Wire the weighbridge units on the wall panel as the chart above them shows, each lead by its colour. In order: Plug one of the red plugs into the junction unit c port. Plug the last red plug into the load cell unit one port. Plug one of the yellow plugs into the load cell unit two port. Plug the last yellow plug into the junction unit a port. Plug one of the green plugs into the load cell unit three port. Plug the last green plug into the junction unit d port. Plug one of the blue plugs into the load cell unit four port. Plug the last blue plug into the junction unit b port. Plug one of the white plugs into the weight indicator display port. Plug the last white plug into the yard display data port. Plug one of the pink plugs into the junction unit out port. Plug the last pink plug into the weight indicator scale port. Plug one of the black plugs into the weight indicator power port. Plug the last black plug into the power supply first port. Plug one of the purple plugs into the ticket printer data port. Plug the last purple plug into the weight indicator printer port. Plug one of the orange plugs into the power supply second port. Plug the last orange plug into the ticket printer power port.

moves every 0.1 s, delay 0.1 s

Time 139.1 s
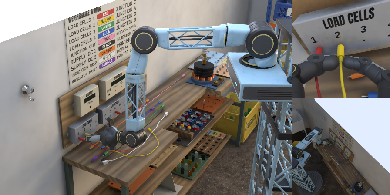C527 R430795706416528547554528580005t500484659i530622659m500512661r470624658e500663696

Rt500522484i500491507r500492507
Ri500492506m500465472r500492506
Rt500522484i500492506r500492506
Ri500493505r500494504
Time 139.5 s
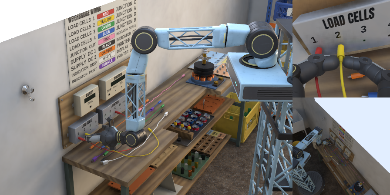C527 R431795706416528547554528580005t500485659i530612667m500512662r470613667e500663696

Rt500523484r500495504
Ri500499501r500497502
R499500501r500497502
R498499502
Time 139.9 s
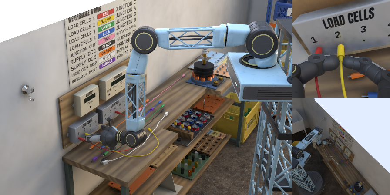C527 R431795706416528547554528580004t500485659i530608670m500512662r470607671e500663696

R497499503
R496499504
R494499505
R492499506
R491499506
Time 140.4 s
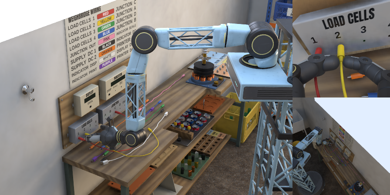C527 R430795707416528547554527580004t500485659i530607671m500513662r470606672e500663696

R490499507
R491500506
hold
hold
